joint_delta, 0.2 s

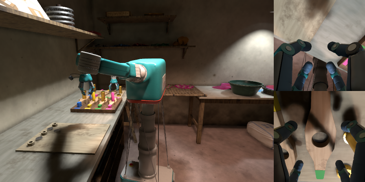R joints 60 70 -67 77 -91 77 52, 506 -465 59, 1 0 -100, -84 54 -1, 97, tips 0 -55 123, 55 0 123, 0 55 123, -55 0 123. L joints 81 90 -66 128 -73 89 55, 343 330 235, 0 -1 -100, 100 -4 0, 42, tips 0 28 123, 27 0 123, 0 -27 123, -27 0 123. Torso joints 475. Base. Camera -245 1202 499, 26 -93 -25, -96 -27 -1

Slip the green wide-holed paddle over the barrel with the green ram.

R497496498497496494500501t500501500i500500500m500500500r500500500 L500500500500500500500501t500500500i500500500m500500500r500500500
